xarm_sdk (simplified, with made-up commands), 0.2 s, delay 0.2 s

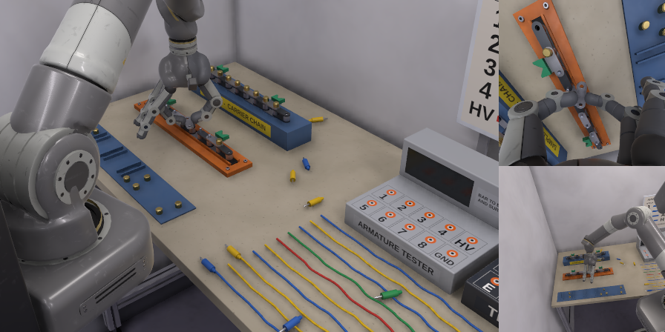R 593 264 865, -2 1 -100, -77 64 2, 10, tips 0 -19 157, 30 108 169, 0 15 160, -30 110 169. Camera -289 -621 1557, 65 52 -55, 61 -79 -3
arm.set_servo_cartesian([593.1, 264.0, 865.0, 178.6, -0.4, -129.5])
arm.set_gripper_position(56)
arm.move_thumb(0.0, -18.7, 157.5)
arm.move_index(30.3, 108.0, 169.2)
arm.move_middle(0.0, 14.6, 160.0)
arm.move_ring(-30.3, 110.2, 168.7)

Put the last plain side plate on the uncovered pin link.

arm.set_servo_cartesian([619.2, 274.1, 856.4, 178.8, -0.1, -106.8])
arm.set_gripper_position(0)
arm.move_thumb(0.0, -16.6, 156.3)
arm.move_index(30.3, 107.8, 169.3)
arm.move_middle(0.0, 10.9, 158.1)
arm.move_ring(-30.3, 115.0, 164.9)
